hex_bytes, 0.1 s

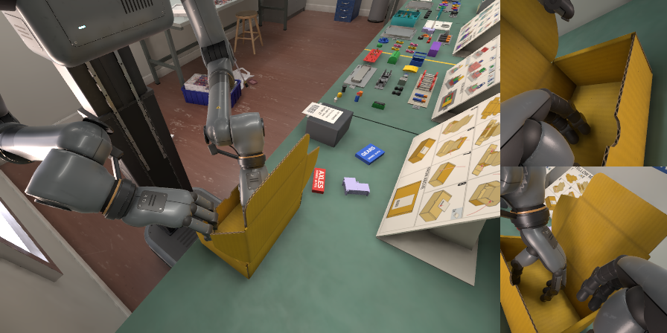R -139 414 238, 18 98 9, 98 -17 -6, 50, tips 17 13 123, 27 80 125, 6 80 124, -16 80 121. L -30 529 318, 0 100 0, -13 0 99, 50, tips 17 -13 123, 27 -80 124, 6 -80 124, -16 -80 121. Base. Camera 1347, -5 73 68, 100 6 0

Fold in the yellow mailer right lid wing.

8008008008008008007B18008008008008008008008008008008008008027FC6DD800800800907800800800800800800800800800800800800800800800
